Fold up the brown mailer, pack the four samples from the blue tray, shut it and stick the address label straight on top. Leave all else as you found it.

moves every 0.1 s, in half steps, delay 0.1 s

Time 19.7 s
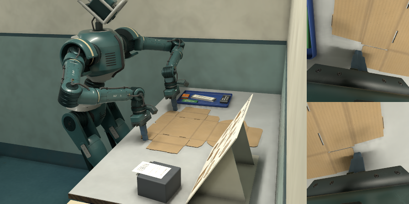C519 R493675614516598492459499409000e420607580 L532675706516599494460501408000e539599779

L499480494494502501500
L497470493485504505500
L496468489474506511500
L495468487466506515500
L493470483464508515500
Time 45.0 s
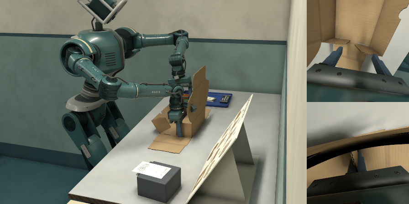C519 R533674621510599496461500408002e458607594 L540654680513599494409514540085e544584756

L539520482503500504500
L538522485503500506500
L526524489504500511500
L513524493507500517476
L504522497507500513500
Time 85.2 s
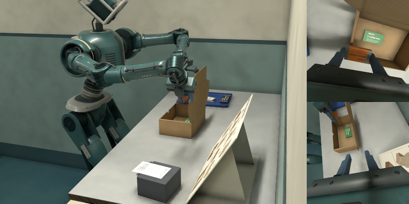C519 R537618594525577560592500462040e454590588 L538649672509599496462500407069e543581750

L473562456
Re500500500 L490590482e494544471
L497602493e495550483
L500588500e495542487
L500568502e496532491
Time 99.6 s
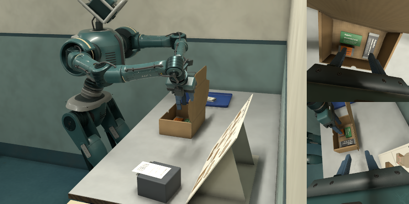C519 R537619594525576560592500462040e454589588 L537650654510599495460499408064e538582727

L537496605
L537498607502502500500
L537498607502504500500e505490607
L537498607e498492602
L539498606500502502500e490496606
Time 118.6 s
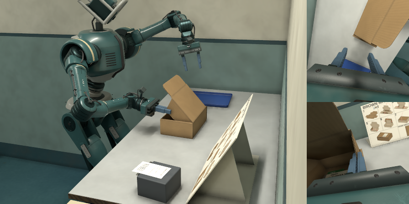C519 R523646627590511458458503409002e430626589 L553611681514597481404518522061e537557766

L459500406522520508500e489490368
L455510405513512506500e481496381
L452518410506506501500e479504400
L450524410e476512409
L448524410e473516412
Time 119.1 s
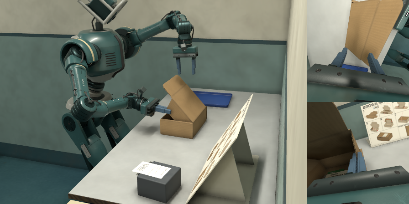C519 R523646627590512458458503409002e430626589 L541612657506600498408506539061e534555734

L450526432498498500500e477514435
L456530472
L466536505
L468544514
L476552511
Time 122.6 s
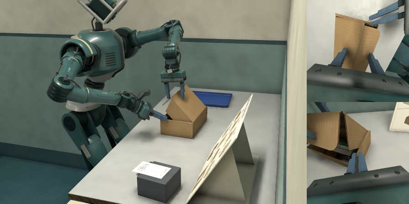C519 R517654625587549511513500401006e412601578 L529638645512599495409513539061e532565721

L506540499488500472500e493488495
L500538502488500468500e490486492
L496536503487500466500
L494536503488500468497
L493534503486500470508
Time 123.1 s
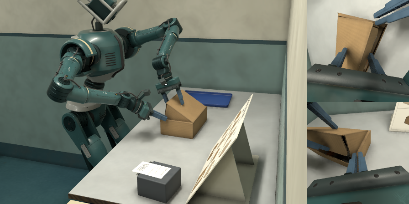C519 R517654625587549511513500401006e412601578 L529647646536592485416539537061e530563719

L494522503493500483510
L498510500
L504502499500500498491
hold
L504502499500500500500
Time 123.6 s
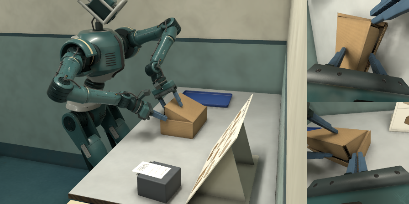C519 R517654625587549511513500401006e412601578 L528651646546586480421551535065e528562715

hold
L500502500
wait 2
L489506504507500515500
L479508508512500530500
L472510512515500538500
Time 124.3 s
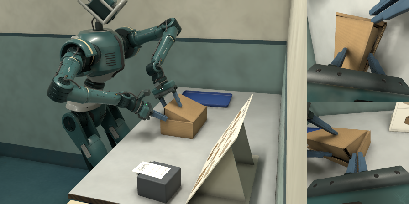C519 R517654625587549511513500401006e412601578 L527651647541590482418544536061e528563716

L470512512515500538500
L468514512515500536500e511524506
L481510508509500525500
hold
hold
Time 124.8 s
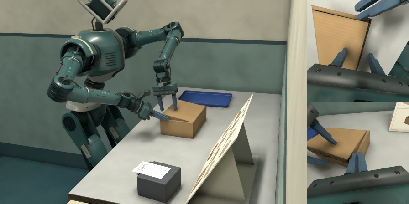C519 R517654625587549511513500401006e412601578 L521653649515599493410517539060e532568719

R500500500500500500500 L502500500
hold
R502502500
hold
hold
L494506501504500509500
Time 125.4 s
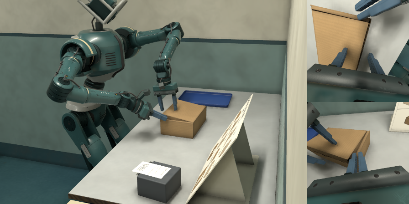C519 R517654625587549511513500401006e411601578 L521653649515599493410517539060e532568719

L488512502508500519500
L483518505511502524500
L483518505510502522500
L489518504508500519500
L493520503505500513500
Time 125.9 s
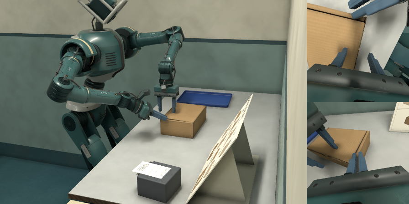C519 R517654625587549511513500401006e411601578 L518656650500600500408500540060e533573719

hold
hold
hold
R499464494498500500522 L503470504500500498500
R495428483496500501500 L512434508499500494468e500452518
R481430453482500501500 L534428526497500493500
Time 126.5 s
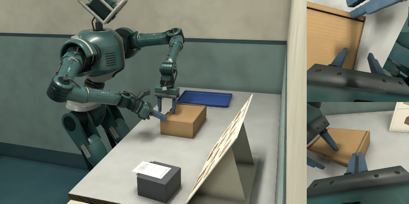C519 R517652625586549511513500401010e411599578 L517655651497600501409497540060e534575720

R465466425466498503500 L550454549
R457488404458496504500 L566476565
R456494399456496504500 L571484572e522486579
R453494397456496504500 L572488576
R454496399456496504500 L572488576
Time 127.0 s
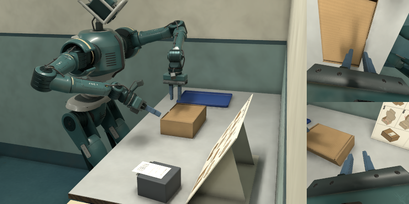C519 R508642606585553499516473405028e395589579 L531644663500600499408500540029e538567735

R453496395454496505500 L574490575
R454496399456496504500 L571488574e506498572
R453494395456496503500 L574488577e502496571
R453494397456496503500 L572488576e499498567
R453494395454496505500e456504525 L572490576e498504562
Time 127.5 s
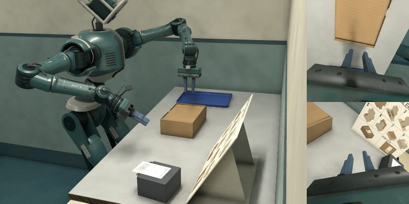C519 R494640577583552480521436426028e375588586 L552640685500600499409500540029e541566759

R453496395454496505500 L569490570e495502556
R455498397456496504500 L544492547e497504535
R460506398458496504500
R471512402460496504500 L502500500
R477520405464498503500 L500502498
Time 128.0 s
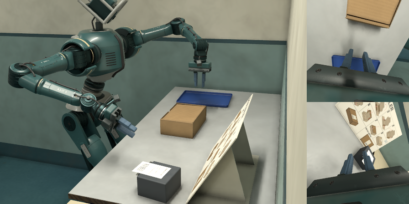C519 R484640553582545465527416454028e370589590 L563638696500600499409500540029e541567766

R486518429474498501500
R494514460486500501500
R498510478490500502500
R498508480492500502500
R498508480494500501500 L500500500
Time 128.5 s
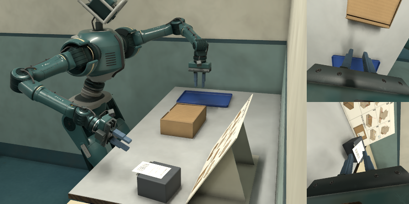C519 R480644536582538457529408473028e371594589 L563638696500600500408500540029e541567766

R498508480494500501500e506504497
R498508480492500500500e513492491
R498508480492500500500e513490491
R498508478492500502500e513488491
R496510478492500502500e516486489
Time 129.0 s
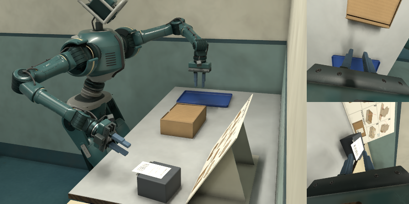C519 R479645531582536455530407479028e373594588 L563638696500600500408500540029e541567766

R499506482e517486491
R500504492498498500500
hold
hold
hold
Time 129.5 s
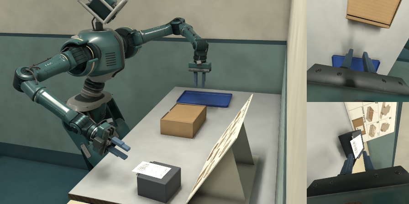C519 R479647528582535454531406483028e376592586 L563638696500600500408500540029e541567766

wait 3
R500500502
hold
hold
R505504495498500498497
R522526479498502500497
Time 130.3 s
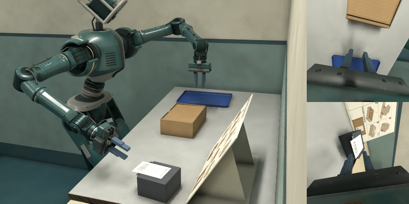C519 R479647528582535454531406483028e376592586 L563638696500600500408500540029e541567766

R544546465
R552542465e601482464 Le500500500
R544524475e570502482
R524508485e533508494
R511500494500500500475e510506500
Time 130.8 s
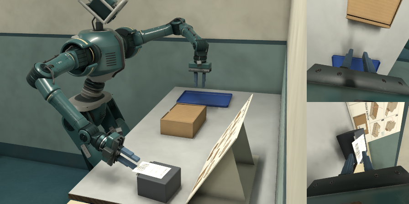C519 R489654522582535454531406484025e395587579 L563638696500600500408500540029e541567766

R501500496e500506500
R502500498e496504503
hold
R500502500
hold
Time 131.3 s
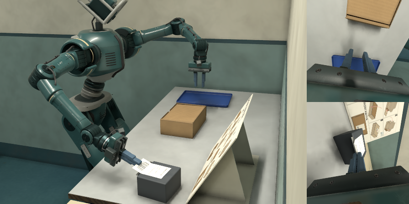C519 R490653520582534454530406484000e396588579 L563638696500600500408500540029e541567766

R498504500
R498484500
R498458502
R497442505e456500513
R494444509
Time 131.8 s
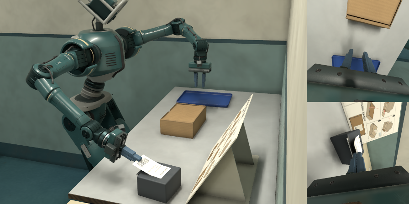C519 R490648521582535454530406483000e393588579 L563638696500600500408500540029e541567766

R498446509
R503450514
R510468529500498498500
R519480543
R521488545500498500500
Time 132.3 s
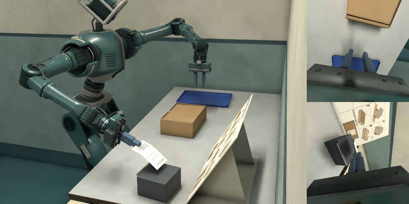C519 R491637525582534455530406484000e384588582 L563638696500600500408500540029e540568766

R525490556
R531496577500496502500
R541498594
R546498599498496500500e523498491 Le502500500
R549498603500494500500e533498490
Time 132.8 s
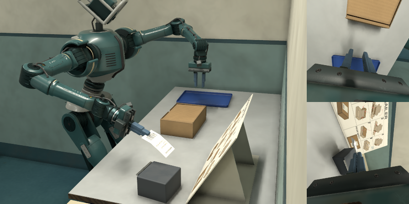C519 R499635544583535456531406484000e384587582 L563638696500600500408500540029e540568766

R547502605500494500500e540498486
R549496605e550496486 Le502502500
R549498603500496500500e560496484
R547500603502494500500e569494489
R547500603e579494489
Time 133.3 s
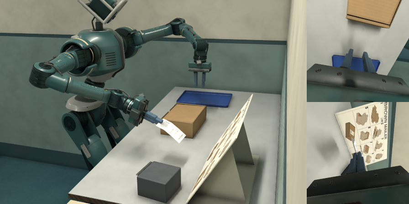C519 R512635571585535460532406486000e396586578 L563638696500600500408500540029e541568766

R547500603500496500500 Le498492498
R545500603500496500500
R540500602500496500500
R537502605500496500500
R531502606e603506517
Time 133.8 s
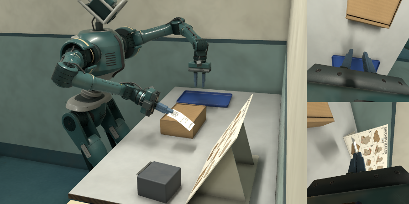C519 R524635598586535463532406486000e418586577 L563638696500600500409500540029e540567766

R525504607e607508526
R519504608e607514534
R517506611e604522541
R517506611e604526553
R517506609e599526560
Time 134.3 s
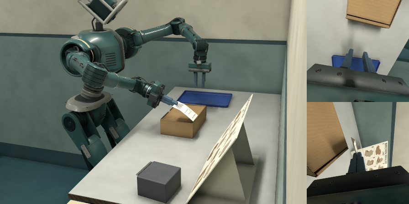C519 R530636626586535463532406487000e445589584 L563638696500600500408500540029e540567766

R516506613e597526569
R516506611e588532577
R514504591e568526568
R507502547
hold
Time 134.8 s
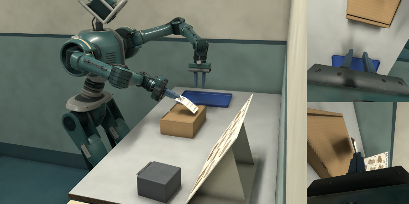C519 R534638653586535463532406487000e469596601 L563638696500600500408500540029e540567766

hold
hold
hold
R493500483 L486504458
R488504470 L469508416
